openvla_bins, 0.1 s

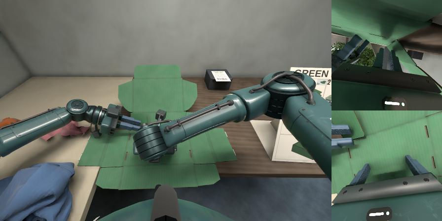R -32 130 492, 0 30 95, 100 0 1, 100. L -111 58 541, 91 28 30, -3 -68 74, 18. Base. Head 0 42. Camera 443, 0 -74 -67

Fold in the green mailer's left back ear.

128 128 128 128 128 128 232 125 128 124 127 128 128 35 128 128 128 128 128
